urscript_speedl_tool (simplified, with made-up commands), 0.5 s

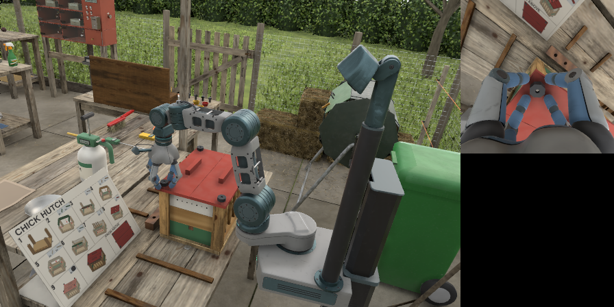R -193 691 1097, 0 100 0, 47 0 88, 47, tips 0 -33 157, 33 0 157, 0 33 158, -33 0 157. Base. Camera 950, 4 45 89, 100 -8 0

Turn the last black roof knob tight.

speedl(in_tool([-0.001, 0.000, -0.146, 0.01, 0.20, 0.01]), a=5)
rq_move(144)
set_thumb([0.000, -0.018, 0.000])
set_index([0.019, 0.000, 0.000])
set_middle([0.000, 0.019, 0.000])
set_ring([-0.019, 0.000, 0.000])
set_base([0.000, 0.000, 0.000])
